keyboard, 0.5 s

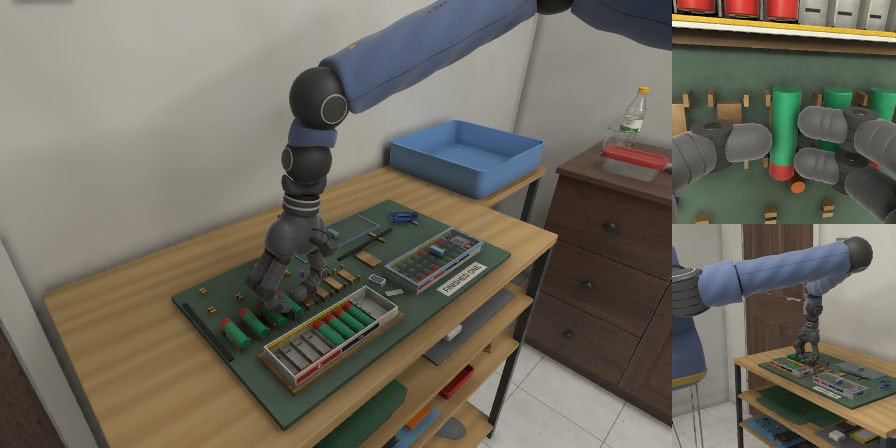R -83 491 569, -15 98 -14, -72 -21 -66, 15, tips 0 -20 159, 15 18 160, -15 18 160. Base. Camera 520, 0 50 87, 100 -1 0

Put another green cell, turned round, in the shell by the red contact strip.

> f1 x15 thumb 0 6 0 index 0 -5 0 middle 0 -5 0
